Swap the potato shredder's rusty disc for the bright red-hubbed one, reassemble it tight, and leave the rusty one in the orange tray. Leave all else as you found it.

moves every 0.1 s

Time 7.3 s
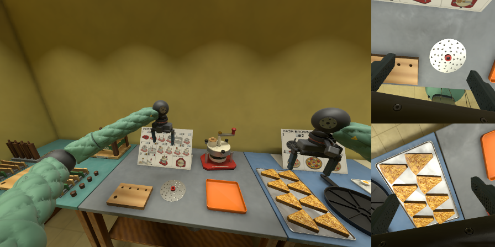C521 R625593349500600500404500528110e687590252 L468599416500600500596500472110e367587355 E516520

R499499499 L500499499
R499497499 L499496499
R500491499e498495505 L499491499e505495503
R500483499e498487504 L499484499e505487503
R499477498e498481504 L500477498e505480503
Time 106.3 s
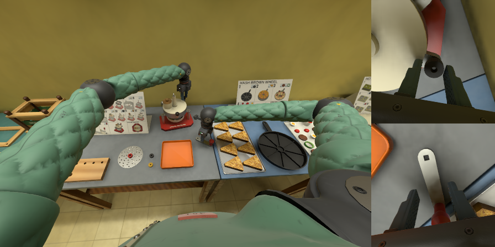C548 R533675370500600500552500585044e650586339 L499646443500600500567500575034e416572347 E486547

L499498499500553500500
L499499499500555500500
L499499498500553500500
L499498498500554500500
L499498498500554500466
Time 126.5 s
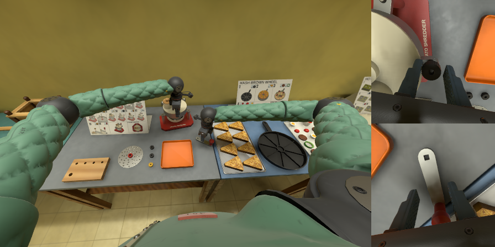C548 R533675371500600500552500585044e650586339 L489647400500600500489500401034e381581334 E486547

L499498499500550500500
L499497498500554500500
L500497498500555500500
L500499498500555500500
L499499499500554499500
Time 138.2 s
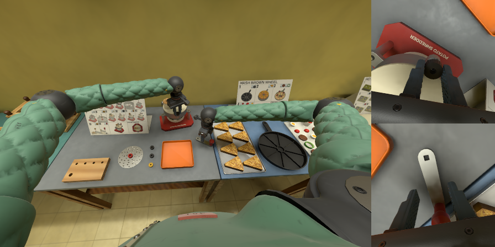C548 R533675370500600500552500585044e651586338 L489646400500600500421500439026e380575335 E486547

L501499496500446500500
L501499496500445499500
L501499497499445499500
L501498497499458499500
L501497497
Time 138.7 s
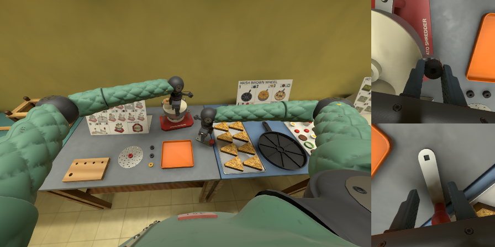C548 R533675370500600500552500585044e651586339 L489646400499600500496500400026e381580334 E486547

L501496497500496499500
L501496497
L501496497
hold
hold
hold
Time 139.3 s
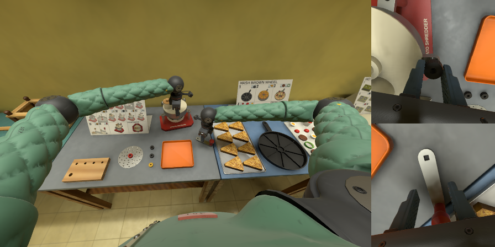C548 R533675370500600500552500585044e651586338 L489646399499600501497501400026e381580334 E486547

L499488496499502499500
L495480494499507499500
L484481487499520500500
L470490482500533500500e475490488
L460498477500545500500e467491482
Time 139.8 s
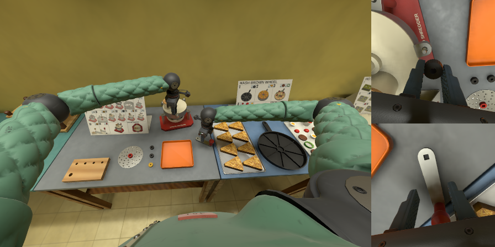C548 R533675370500600500552500585044e650587339 L484640396500600500477500403026e372576331 E486547

L456502475500552500500e464493478
L458510475500555500500e467499477
L465520478499554500500e474503480
L470531481499554500500e479507482
L474537484500552500500e485511485
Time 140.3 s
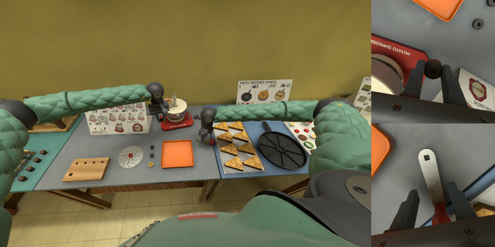C548 R534675371500600500552500585044e651586339 L462648384500600500404500474026e356574319 E486547

L475540484500552500500e487512486
L476540485501552500500e488510487
L475543484501553500500
L476542485500552500500
L479537487500543500500
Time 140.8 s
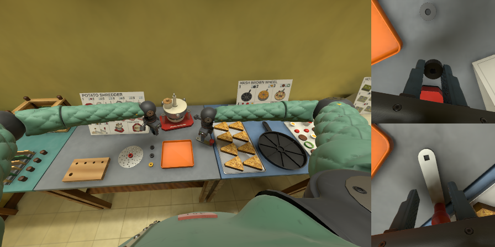C548 R533675371500600500552500585044e651586339 L449671376500600500424500565026e348579311 E486547

L485529491500532500500
L491523494500519500500
L497518497e505507503
L499514498e506507504
L499509499501500500515
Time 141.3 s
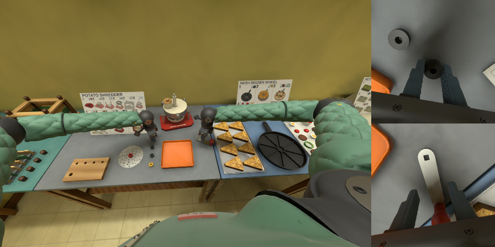C548 R534675371500600500552500585044e651586339 L445684374500600500447500585026e347583309 E486547

L499505499500500500512
hold
hold
hold
hold
hold
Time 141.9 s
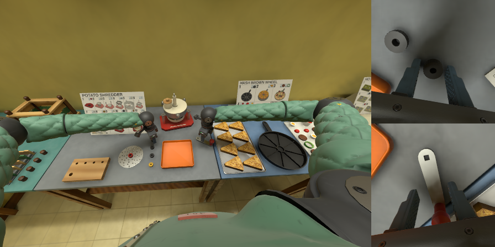C548 R534675371500600500552500585044e651586339 L445686374500600500447500585038e347583309 E486547

hold
L500489499
L501478501501501500505
L504470506501502500500
L508466510500502500500
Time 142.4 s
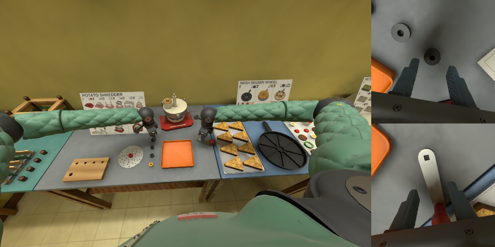C548 R534675371500600500552500585044e651586339 L447676376500600500449500586043e347580309 E486547

L513459516499503500497
L516454520500504500500
L516453521500504500500e517478520
L516451522500504500500
L516451521500504500500
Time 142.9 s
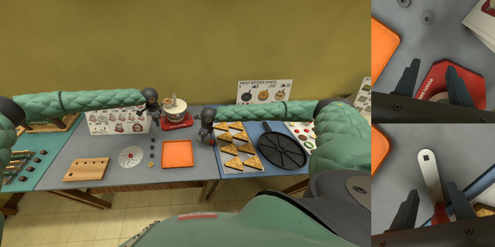C548 R533675371500600500552500585044e651586339 L455652387500600500455500589040e353568317 E486547

L516452520500504500500
L516451521500504500500
L516452521500504500500
Re496502503 L516454520500504500500e521479517
L516451521500505500500
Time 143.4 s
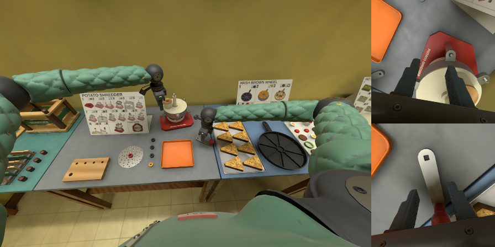C548 R533675371500600500552500585044e651586339 L464627399500600500462500593040e361556325 E486547

L516451521500505500500
L517455522501504499500
L520463527501505500500
L524475531500506500500
L526498533500506500500
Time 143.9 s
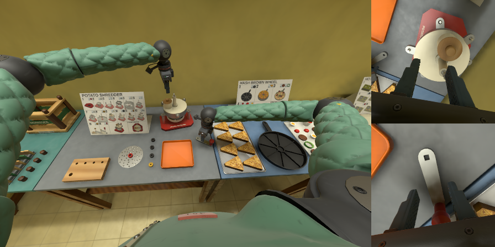C548 R533675371500600500552500585044e651586339 L476608414500600500471500596040e375546334 E486547

L524519532500505500500
L518527524501504500500
L512523516
L505512506501501500500
L500502500
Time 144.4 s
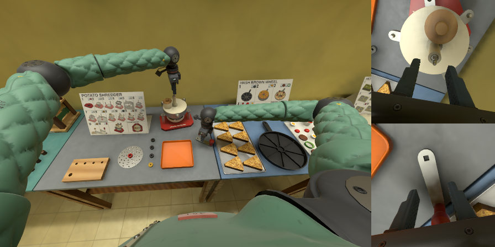C548 R533675370500600500552500585044e650586338 L483619424500600499476500597040e387552340 E486547

hold
hold
L500511500
L500523500
L499530500
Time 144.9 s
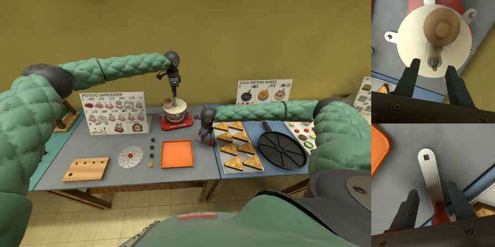C548 R533675371500600500552500585044e650586339 L483626424500600500476500597040e388555340 E486547

L498531499
L499529499
L500524499
L500512498
L500504498
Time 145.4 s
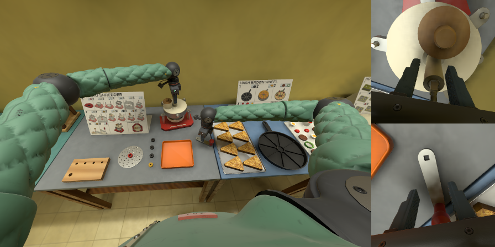C548 R533675370500600500552500585044e650586339 L483638424500600500476500597040e389562340 E486547

hold
L499498498500500500460
hold
L499498499
hold
hold
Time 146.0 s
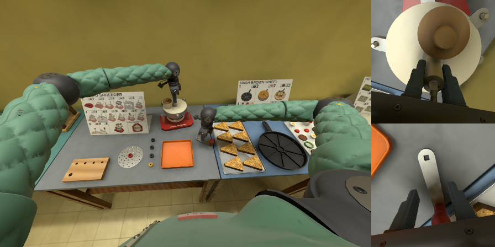C548 R533675371500600500552500585044e650586339 L483638424500600500476500597024e389562340 E486547

hold
L500492498
L499485498
L499476499e505490502
R498496500500499500503 L499469499
R492488508501497502500 L500459499
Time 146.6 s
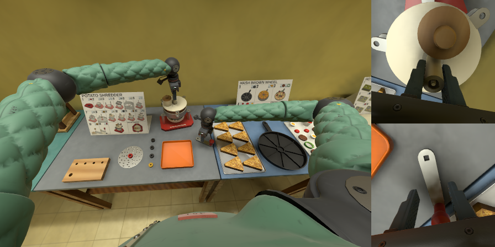C548 R533675371500600500552500586044e650586339 L483630424500600500476500597024e388558340 E486547

R485479518502494504500 L499455498
R479471526503492505495 L499451499
R476467530503491505500 L496453499
R474464531503490506500 L484461501
R474463531502490506500 L470470502
